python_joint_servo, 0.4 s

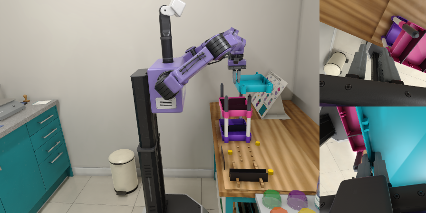R joints 128 9 73 89 -21 -100 13, 429 46 1188, -1 -1 -100, 100 0 -1, 10. L joints 115 73 90 106 -18 -144 -74, 440 361 1217, 0 -1 -100, 24 -97 0, 25. Torso joints 836. Base. Camera 232 -1342 1550, -17 93 -33, 98 15 -9
right.servo_j([2.230, 0.154, 1.276, 1.556, -0.372, -1.743, 0.220])
right.gripper.move(0.010)
left.servo_j([2.008, 1.283, 1.575, 1.847, -0.318, -2.521, -1.288])
left.gripper.move(0.025)
torso.move(0.836)
base.move(0.000, 0.000, 0.000)

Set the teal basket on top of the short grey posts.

right.servo_j([2.226, -0.047, 1.317, 1.460, -0.363, -1.696, 0.304])
right.gripper.move(0.000)
left.servo_j([2.009, 1.280, 1.575, 1.848, -0.318, -2.520, -1.286])
